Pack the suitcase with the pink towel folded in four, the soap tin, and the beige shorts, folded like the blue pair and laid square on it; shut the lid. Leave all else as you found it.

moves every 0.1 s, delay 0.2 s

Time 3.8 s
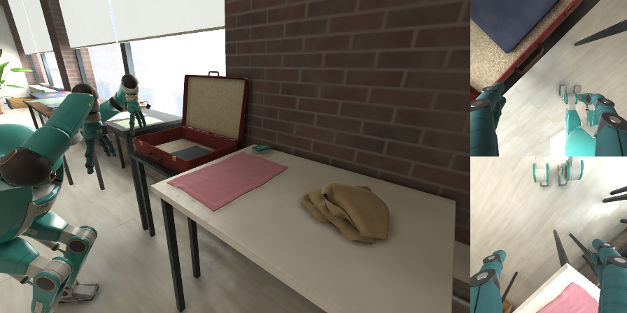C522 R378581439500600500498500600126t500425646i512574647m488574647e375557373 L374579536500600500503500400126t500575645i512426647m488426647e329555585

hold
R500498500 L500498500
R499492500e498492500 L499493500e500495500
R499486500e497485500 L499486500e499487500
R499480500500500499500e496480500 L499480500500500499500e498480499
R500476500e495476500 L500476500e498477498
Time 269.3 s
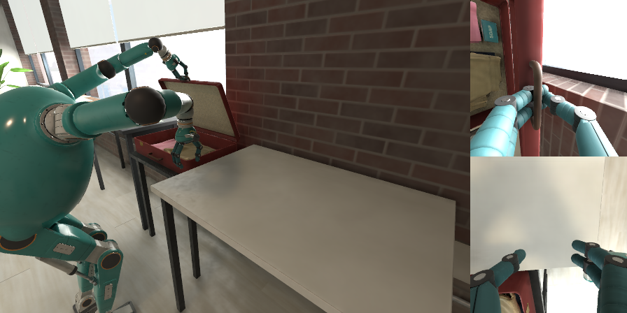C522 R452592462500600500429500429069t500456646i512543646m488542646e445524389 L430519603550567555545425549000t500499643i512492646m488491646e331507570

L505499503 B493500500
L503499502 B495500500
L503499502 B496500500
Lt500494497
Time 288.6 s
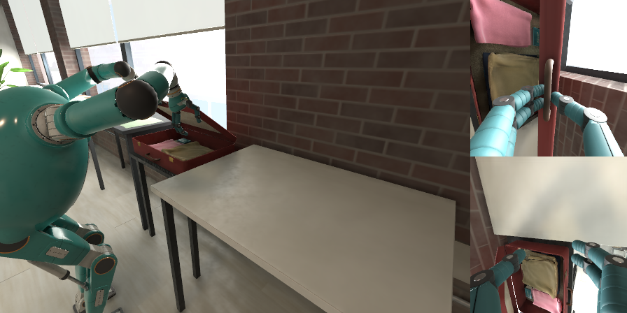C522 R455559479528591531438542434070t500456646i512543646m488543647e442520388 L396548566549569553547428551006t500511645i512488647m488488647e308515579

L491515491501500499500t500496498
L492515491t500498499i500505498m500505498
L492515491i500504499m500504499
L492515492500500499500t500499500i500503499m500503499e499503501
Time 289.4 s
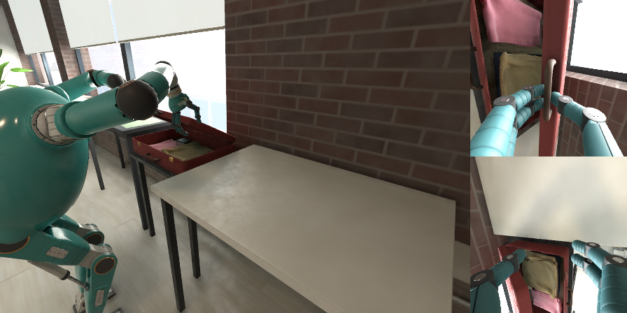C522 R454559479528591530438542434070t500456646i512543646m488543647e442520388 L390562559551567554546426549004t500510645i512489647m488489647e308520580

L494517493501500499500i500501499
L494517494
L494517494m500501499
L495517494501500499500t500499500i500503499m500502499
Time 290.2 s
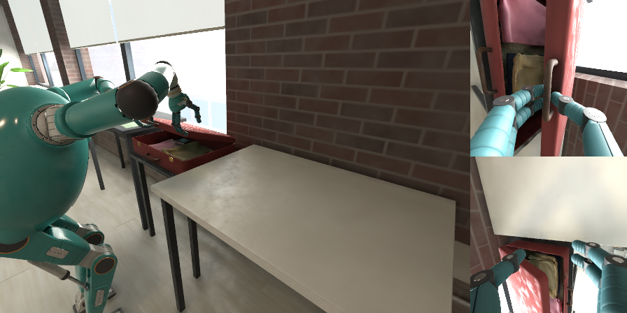C522 R454559479528591530438542434070t500456646i512543646m488543647e442521388 L385577553552565555545424548006t500511645i512488647m488488647e311528581

Lm500503499
Lm500503498
Li500504499m500504498
L498505499
L496511497
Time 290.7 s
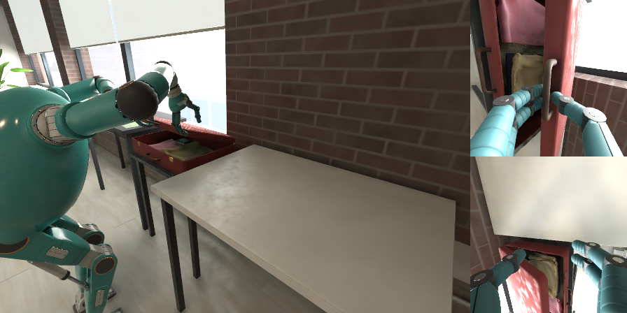C522 R454559479528591530438542434070t500456646i512543646m488543647e442520388 L386574554552565555544424548007t500512646i512488647m488488647e311527581

L495515495i500503499
L496517495501500500500m500503499
L496517496
L496517496
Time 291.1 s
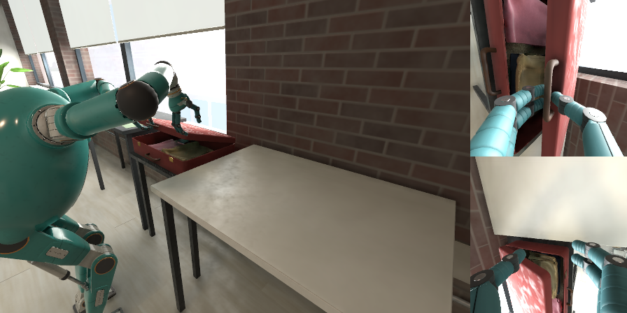C522 R454559479528591530438542434070t500456646i512543646m488543647e442520388 L384581553552565556544424548005t500512646i512490647m488489647e312531581

L496517496501500499500
L496517496i500502499e505509499
L497516497
L497517497
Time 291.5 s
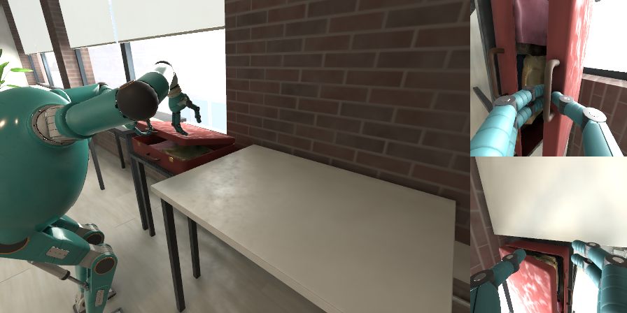C522 R455559479528591530438542434070t500456646i512543646m488543647e442520388 L382588551552564556544423547005t500512646i512490647m488490646e315537581

L497518497500500499500
L498517498501500499500i500502499
L498517498
L498517498
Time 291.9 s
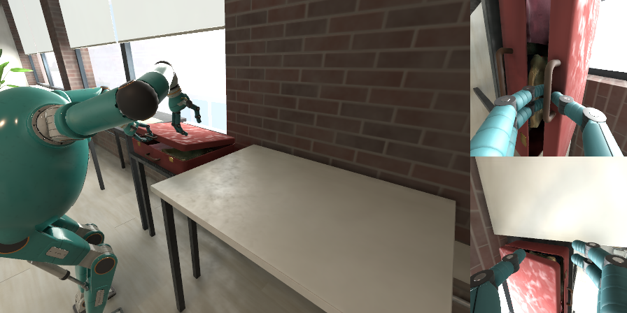C522 R454559479528591530438542434070t500456646i512543646m488543647e442520388 L381596550553563557543422546005t500512646i512490647m488490646e316543581

L498511499
L499504499i500501499
hold
hold
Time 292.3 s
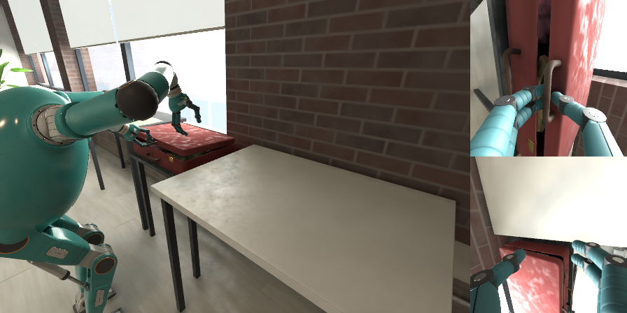C522 R454559479528591530438542434070t500456646i512543646m488543647e442520388 L381601549553563557543422546005t500512646i512490646m488490646e317547581

Lm500502499
L500501500500500499500
L499503500
L499504499
L500503499501500500500e503500499
L500503499m500501500e503499499
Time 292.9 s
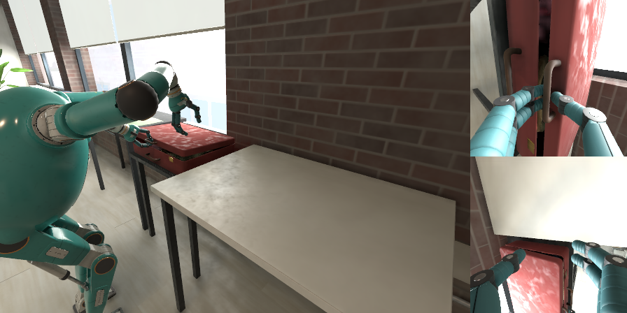C522 R454559479528591530438542434070t500456646i512543646m488543647e442520388 L381602549553563557542422546005t500512646i512490646m488490646e317548581

L499503499
L499505500
L500504500
L500503500m500502499
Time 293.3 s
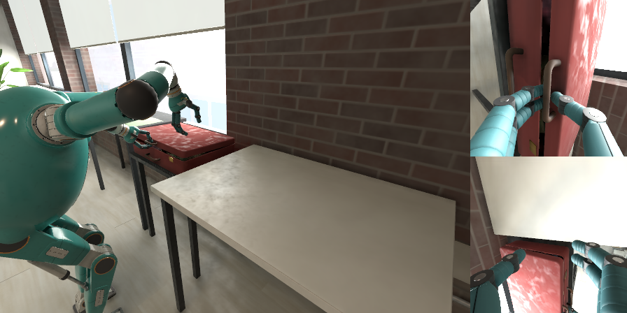C522 R455559479528591530438542434070t500456646i512543646m488543647e442520388 L381604549553562558542422545006t500512646i512489646m488489647e317548580

L499503500500500499500
L499504499
L500504499
L500504500i500502500
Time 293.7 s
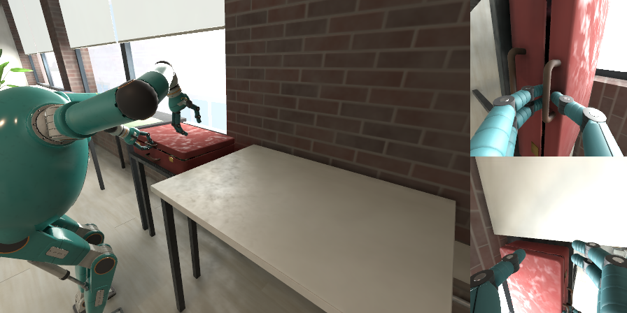C522 R454559479528591530438542434070t500456646i512543646m488543647e442520388 L381606549554562557542421545006t500512646i512489646m488489647e317550580

L499504500
L499504500
L500504499i500503499
L500504499
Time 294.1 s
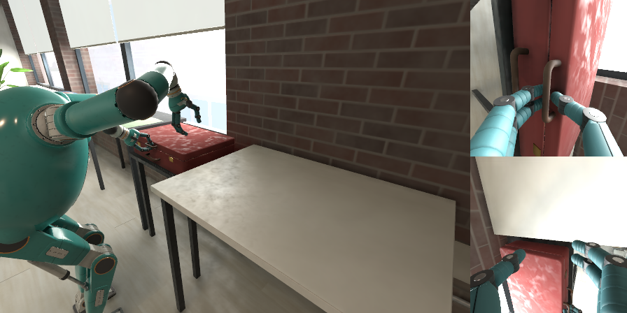C522 R454559479528591530438542434070t500456646i512543646m488543647e442520388 L380608549554562557542421545006t500512646i512489647m488489647e317551580

L500504500i500501500
L500504500i500499500m500499500
L500505500501500500500
L500505500e504499499
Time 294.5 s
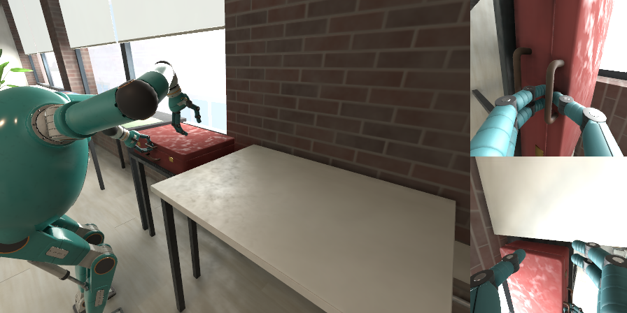C522 R454559479528591530438542434070t500456646i512543646m488543647e442520388 L381609549554561558542421545004t500512646i512491646m488491646e317553580

L500505500e505495499
L500504500i500499500e504495499
L500505500e504495499
L500505500t500498499e503497500
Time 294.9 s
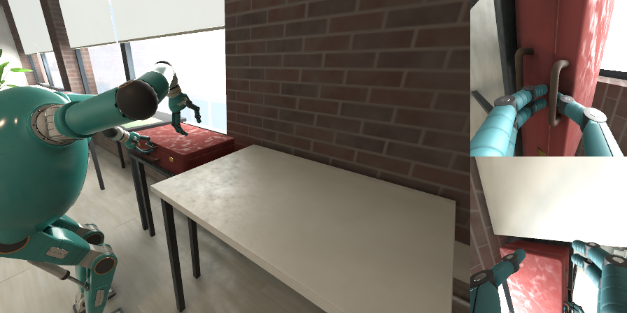C522 R454559479528591530438542434070t500456646i512543646m488543647e442520388 L380611549554561558541421545006t500513646i512490646m488490646e319552579

L500500500500500500500
hold
Lt500497499
hold
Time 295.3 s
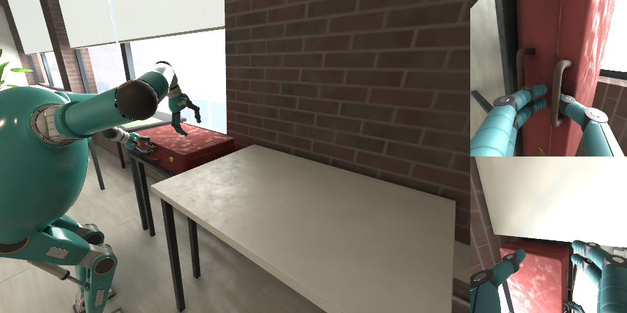C522 R454559479528591530438542434070t500456646i512543646m488543647e442520388 L380611549554561558541420545007t500513646i512490646m488490646e320550579

Lt500497499
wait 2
L500500501t500496499
L501500501
L501499501t500496500
L501497501
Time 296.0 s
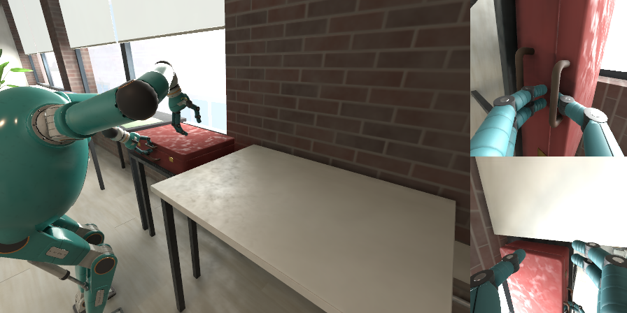C522 R454559479528591530438542434070t500456646i512543646m488543647e442520388 L381611549554561558541421545005t500511645i512490646m488490646e320550579

L500496501t500498500
L500495500
L500496500t500501500
hold
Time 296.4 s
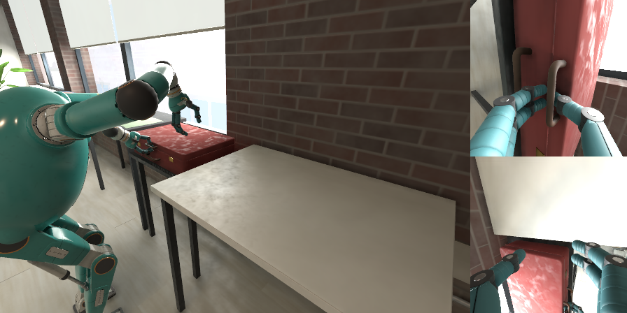C522 R454559479528591530438542434070t500456646i512543646m488543647e442520388 L381610549554561558541421545002t500509645i512490646m488490646e319549579

L500499500t500502500
Lt500502500
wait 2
Lt500502501
L501501501
hold
Lt500503501
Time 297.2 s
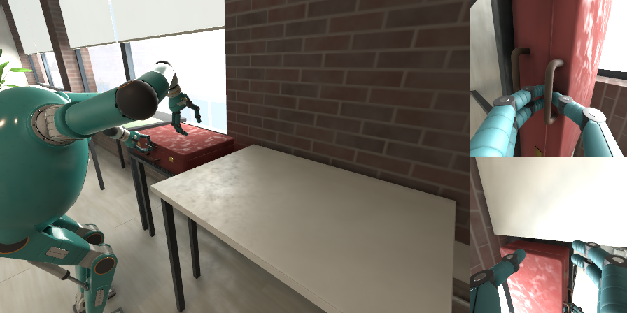C522 R454559479528591531438542434070t500456646i512543646m488543647e442520388 L381609549554561558541420544004t500510645i512490646m488490646e319549579

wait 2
L499499500t500510501i500495500m500494500
L498497498t500512501i500494500
L496495496t500512501
L495493494t500509501e505491498
L492490491t500505501e510484496
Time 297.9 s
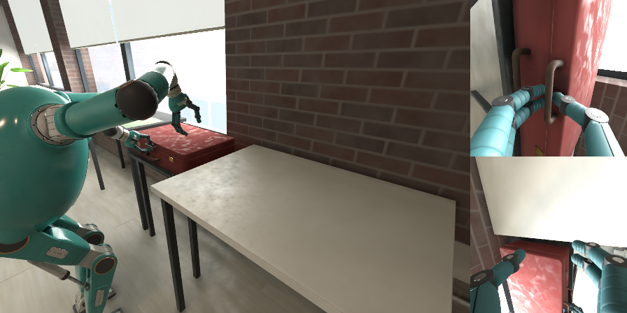C522 R454559479528591530438542434070t500456646i512543646m488543647e442520388 L380608548554561558541421544014t500517645i512486646m488485646e320549579

L490489489t500498500e512484495
L493493492t500495499e508490497
hold
L499500500
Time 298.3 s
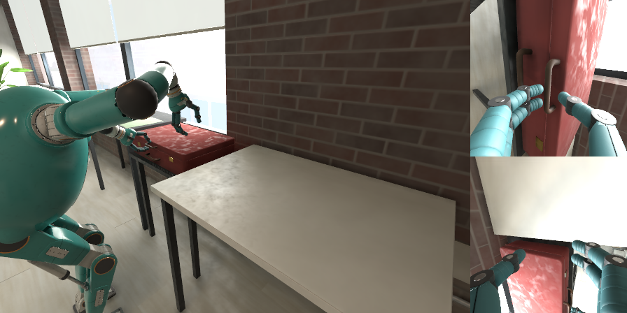C522 R454559479528591530438542434070t500456646i512543646m488543647e442520388 L377604545554561558541420544021t500522646i512484646m488484646e323543578

Lt500498500
L500500499t500505500i500494500m500494500e504495498
L501500498499500500500t500513500i500486500m500486500e518463490
L500499500t500521500i500478500m500478500e521453485
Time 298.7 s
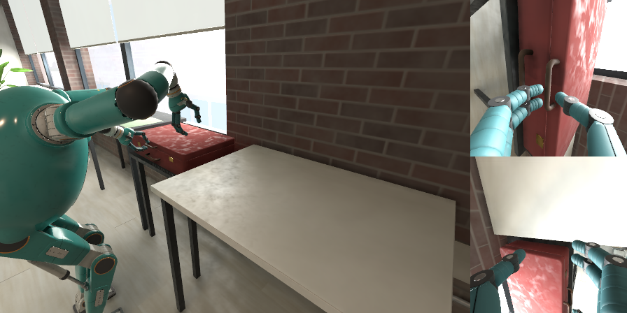C522 R454559479528591530438542434070t500456646i512543646m488543647e442520388 L376604544554561558541421545017t500518645i512484646m488484646e324542577

Lt500526500i500474500m500474500
L499500501t500520500i500479500m500479500
L499500501500500501500i500487500
hold
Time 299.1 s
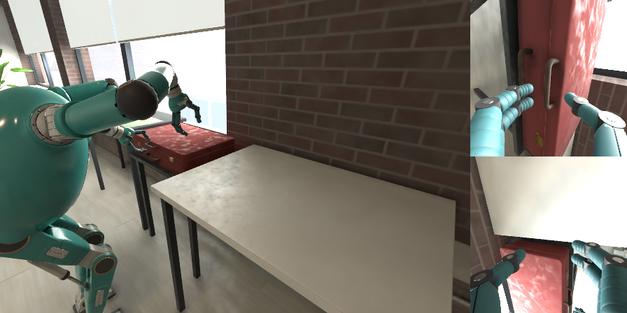C522 R455559479528591531438542434070t500456646i512543646m488543647e442520388 L376604544554561558541421545063t500541645i512461647m488461647e329530574

hold
hold
hold
B493500500
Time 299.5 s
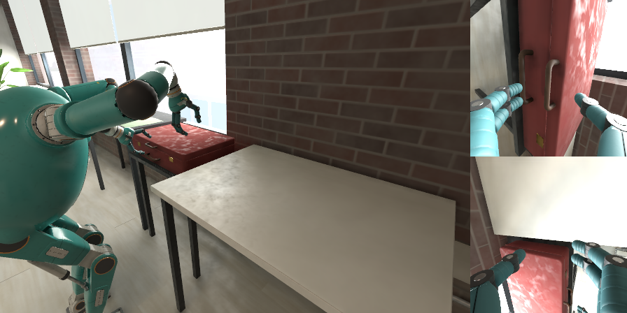C522 R454559479528591530438542434070t500456646i512543646m488543647e442520388 L376604544554561558542421545079t500549645i512452647m488452646e329530574

B480500500
B464500500
B452500500
B445500500
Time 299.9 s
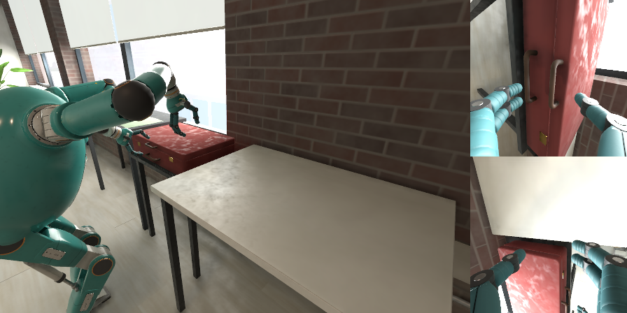C522 R450559474528591530438541434070t500456646i512543646m488543647e437520383 L371604539554562557542421545079t500549645i512452647m488452646e324530568

B443500500
B445500500
B453500501
B464500501
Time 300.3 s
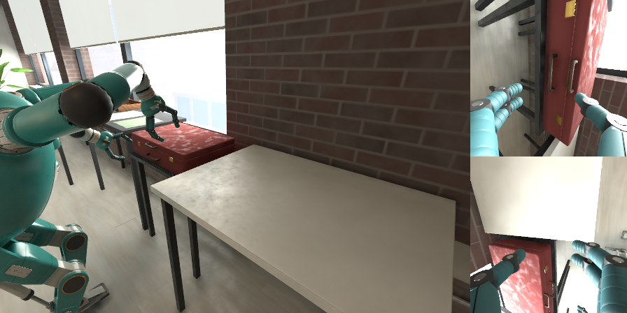C522 R432559455528591531438542434070t500456646i512543646m488543647e419520365 L353604521554561558542421545079t500549645i512452647m488452646e307530550

B478500500
hold
hold
B500500500
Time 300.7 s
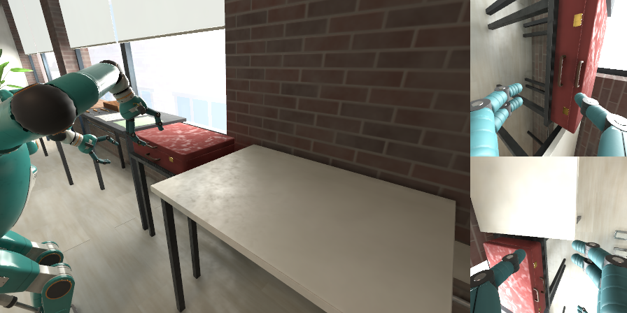C522 R423558447529591531438542434070t500456646i512543646m488543647e412520357 L345603513554561558542421545079t500549645i512452647m488452646e299530543

hold
hold
hold
hold
